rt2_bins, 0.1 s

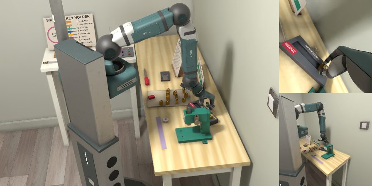R 469 -237 57, -13 -12 -98, 95 -30 -9, 8, tips 15 31 125, 15 64 125, 6 44 68. Base. Camera -763 -1200 1275, 52 64 -57, 74 -67 -7

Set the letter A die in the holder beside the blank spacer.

0 129 127 127 128 128 128 255 128 128 128 128 128 128 128 128 128 128 128 128
